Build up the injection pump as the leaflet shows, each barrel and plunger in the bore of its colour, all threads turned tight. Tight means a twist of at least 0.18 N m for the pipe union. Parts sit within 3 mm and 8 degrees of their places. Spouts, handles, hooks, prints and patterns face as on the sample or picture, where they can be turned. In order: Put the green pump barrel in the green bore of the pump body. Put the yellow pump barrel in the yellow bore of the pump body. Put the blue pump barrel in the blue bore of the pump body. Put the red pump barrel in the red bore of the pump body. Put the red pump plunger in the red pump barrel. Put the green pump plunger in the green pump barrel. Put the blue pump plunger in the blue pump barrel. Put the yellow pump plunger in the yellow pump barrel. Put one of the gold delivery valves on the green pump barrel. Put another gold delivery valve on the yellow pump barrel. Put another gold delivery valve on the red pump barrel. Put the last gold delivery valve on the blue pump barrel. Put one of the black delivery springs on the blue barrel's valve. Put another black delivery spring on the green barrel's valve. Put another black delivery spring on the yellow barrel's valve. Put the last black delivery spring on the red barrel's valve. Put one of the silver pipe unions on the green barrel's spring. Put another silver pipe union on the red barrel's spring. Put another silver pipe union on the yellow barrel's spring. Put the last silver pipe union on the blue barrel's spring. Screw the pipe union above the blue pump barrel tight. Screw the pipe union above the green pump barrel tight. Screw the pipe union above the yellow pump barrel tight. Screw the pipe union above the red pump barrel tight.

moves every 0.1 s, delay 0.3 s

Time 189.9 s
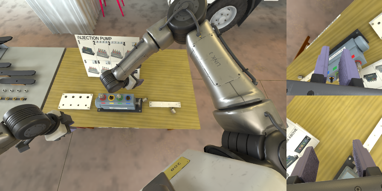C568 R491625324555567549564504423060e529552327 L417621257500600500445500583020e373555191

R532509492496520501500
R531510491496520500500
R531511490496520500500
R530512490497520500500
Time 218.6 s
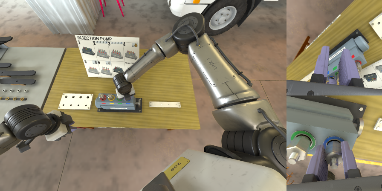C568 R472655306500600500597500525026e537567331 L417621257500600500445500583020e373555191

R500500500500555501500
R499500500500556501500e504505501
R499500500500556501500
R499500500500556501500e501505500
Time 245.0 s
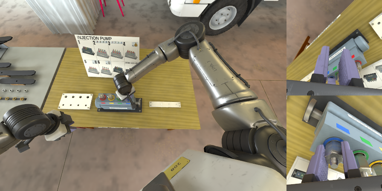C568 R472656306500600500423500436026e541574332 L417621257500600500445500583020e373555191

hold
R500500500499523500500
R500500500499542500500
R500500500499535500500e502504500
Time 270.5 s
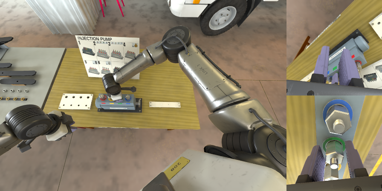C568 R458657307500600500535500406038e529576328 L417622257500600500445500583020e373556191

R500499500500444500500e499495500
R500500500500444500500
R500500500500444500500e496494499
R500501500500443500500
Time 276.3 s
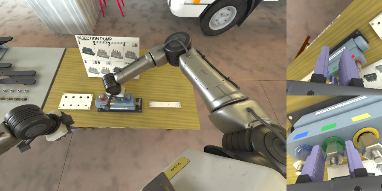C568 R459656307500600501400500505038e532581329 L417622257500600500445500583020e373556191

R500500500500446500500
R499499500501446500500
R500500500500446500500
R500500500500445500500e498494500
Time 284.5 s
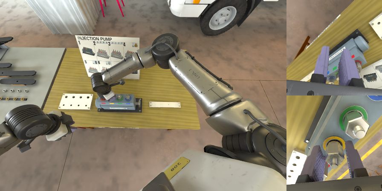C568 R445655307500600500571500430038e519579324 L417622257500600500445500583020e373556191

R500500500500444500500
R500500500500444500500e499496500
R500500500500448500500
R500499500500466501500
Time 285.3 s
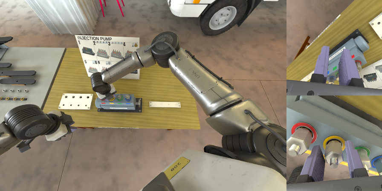C568 R445655307500600500582501557038e519577324 L417621257500600500445500583020e373555191

hold
R500500500500500499462
R500501500
R499501500500504499500
R500500500500511500500
R500500500500528500500
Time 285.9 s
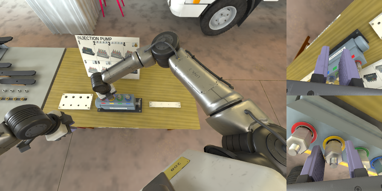C568 R445655307500600500581500558038e519577324 L417621257500600500445500583020e373555191

R500500500500544500500e500499500
R500500500500553500500
R500500500500555500500
R500500500500556500500e500501500
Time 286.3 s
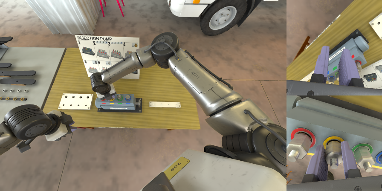C568 R445655307501600500594500534026e518578323 L417621257500600500445500583020e373556191

R500500500500556500500
R500500500500556500500
R500500500500556500500e500501500
R500500500500555500500
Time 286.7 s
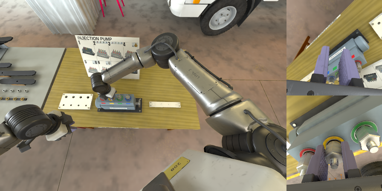C568 R445656307500600500591500459026e519578323 L417622257500600500445500583020e373556191

R500500500500555500500
R500500500500556500500e500502500
R500500500500556500500
R500500500500556500500
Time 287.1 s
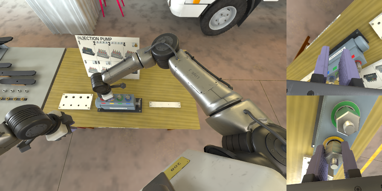C568 R445656307500600500535500406026e519579324 L417622257500600500445500583020e373556191

R500500500500556500500e501502500
R500500500500555500500
R500500500500555500500e500500500
R500500500500556500500
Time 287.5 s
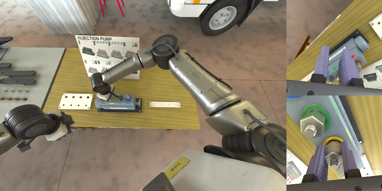C568 R445656307500600500458500409026e519580324 L417622257500600500445500583020e373556191

R500500500500556500500
R500500500500556500500e501502500
R500500500500556500500
R500500500500556500500
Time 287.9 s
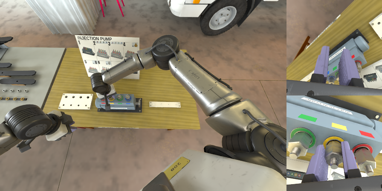C568 R445656307500600500406500466026e519581324 L417622257500600500445500583020e373556191

R500500500500552500500e501502500
R500500500500533500500
R500500500500513500500
hold
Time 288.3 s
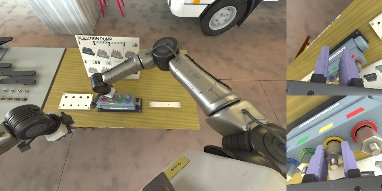C568 R445656307501600500409500542026e520582323 L417622257500600500445500583020e373556191

hold
R500500500500500500512
R500500500500499500500
R500500500500495500500
R500500500500489500500
R500500500500472500500
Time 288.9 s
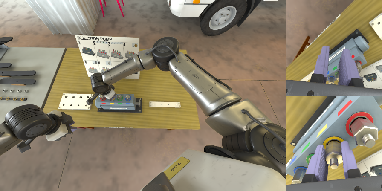C568 R445656307501600500420500560026e520582323 L417622257500600500445500583020e373556191

R500500500500455500500
R500500500500446500500e498494500
R500500500500444500500
R500499500500444500500
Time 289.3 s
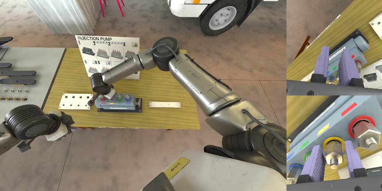C568 R445656307501600500410500543038e520583323 L417622257500600500445500583020e373556191

R500500500500444500500
R500500500500444500500e499497500
R500500500500444500500
R500500500500444500500
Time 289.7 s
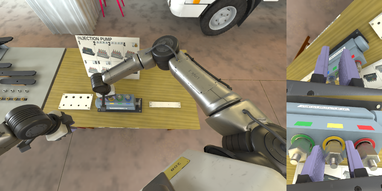C568 R445656307500600500403500477038e520581323 L417622257500600500445500583020e373556191

R500500500500444500500e499496500
R500500500500444499500
R499500500500444500500
R500500500500444500500e500499500
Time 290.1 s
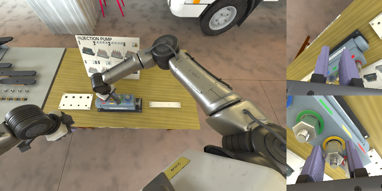C568 R445656307500600500457500410038e520581324 L417622257500600500445500583020e373556191

R501500500500444500500
R500499500500444500500e499495500
R500500500500444500500
R500500500500444500500
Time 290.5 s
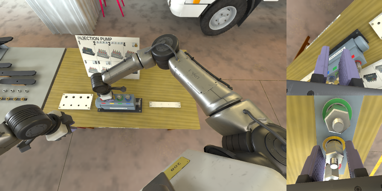C568 R445656307500600500533500406038e519580323 L417622257500600500445500583020e373556191

R500501500500444500500e500498500
R500500500500444500500
R500499500500444500500
R500500500500444500500e500498500
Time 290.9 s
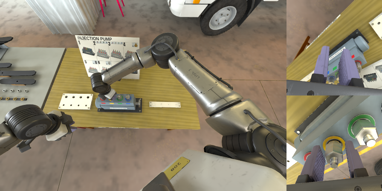C568 R445656307500600500591500458038e519579323 L417622257500600500445500583020e373556191

R500501500500444500500
R500500500500444500500
R500500500500444500500e500497500
R500500501500444501500
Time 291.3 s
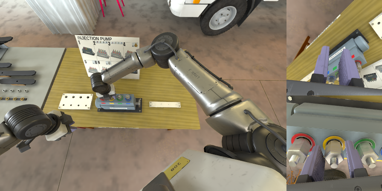C568 R445655307501600500594499535038e518578323 L417621257500600500445500583020e373555191

R499499500500447501500
R500500500500466500500
R500500500500486500500
hold
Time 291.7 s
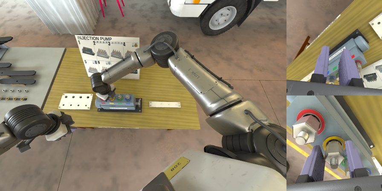C568 R445656307500600500541500591038e518577323 L417621257500600500445500583020e373555191

hold
R500500500500499500462
hold
R501500500500502500500
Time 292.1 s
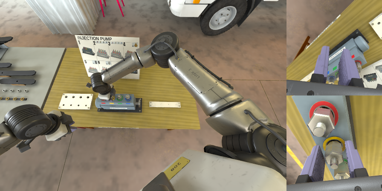C568 R445655307500600500511500599038e518578323 L417621257500600500445500583020e373556191

R501500500500510500500e500497500
R500500500500527500500
R500500500500545500500
R500500500500554500500e500500500
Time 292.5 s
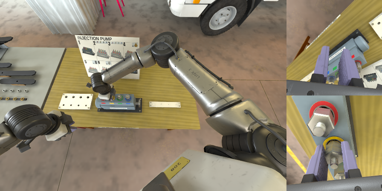C568 R445655307500600500511500599026e518578323 L417621257500600500445500583020e373556191

R500500500500556500500
R500500500500556500500
R500500500500556500500e500501500
R500500500500556500500
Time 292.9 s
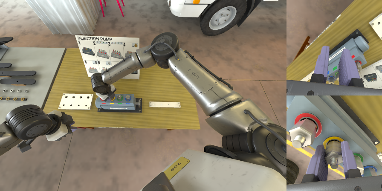C568 R445656307500600500568500573026e518578323 L417622257500600500445500583020e373556191

R500500500500556500500e500500500
R500500500500556500500
R500500500500556500500e500499500
R500500500500556500500
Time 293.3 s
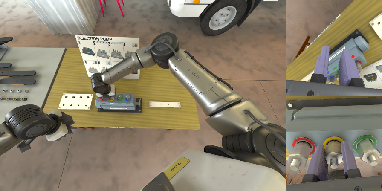C568 R445656307500600500600500503026e518578323 L417622257500600500445500583020e373556191

R500500500500557500500
R500500500500557500500e501502500
R500500500500556501500
R500500500500556501500
